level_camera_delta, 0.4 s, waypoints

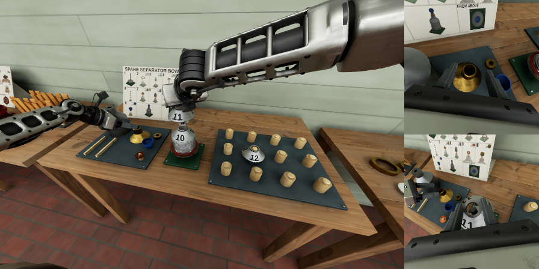R -73 204 414, -29 64 71, 92 0 38, 37. L -328 353 511, 50 65 57, 76 -1 -65, 60. Camera 444, 0 63 78, 100 0 0

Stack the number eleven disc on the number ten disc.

R501555499500500500490 L500500500
